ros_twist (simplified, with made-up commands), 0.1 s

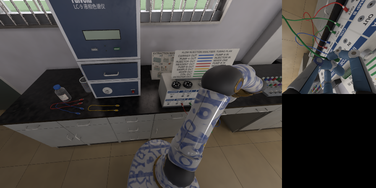R 418 -409 213, 42 -3 -91, 90 -8 42, 14, tips 0 28 103, 8 0 126, -9 0 126. Base. Head -5 47. Camera 19 144 748, 68 -6 -73, -9 -100 0

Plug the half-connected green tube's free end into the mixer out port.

twist: {linear: {x: 0.002, y: -0.198, z: 0.007}, angular: {x: 0.00, y: 0.00, z: 0.00}}
gripper: {position: 0.012}
thumb: {thumb_x: 0.000, thumb_y: 0.000, thumb_z: 0.000}
index: {index_x: 0.000, index_y: 0.000, index_z: 0.000}
middle: {middle_x: 0.000, middle_y: 0.000, middle_z: 0.000}
cmd_vel: {linear: {x: 0.000, y: 0.000}, angular: {z: 0.00}}
head: {pan: 0.00, tilt: 0.00}
